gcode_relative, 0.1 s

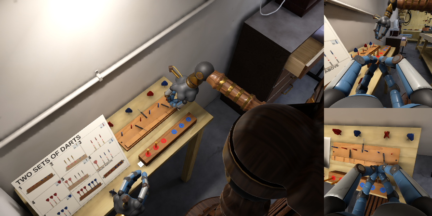R 617 -114 119, 35 23 -91, -56 -73 -40, 2, tips 0 -11 178, 11 0 178, 1 11 178, -11 -1 178. L 444 247 110, 43 -91 -2, -63 -31 71, 13, tips 0 16 179, 16 0 179, 0 -17 179, -16 0 179. Base. Camera 46 575 1431, 37 -40 -84, -70 -71 3

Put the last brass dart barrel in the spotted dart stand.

T1 G91 G1 X-6.4 Y9.1 Z5.1 A2.5 B-6.4 C0.6 S0.0
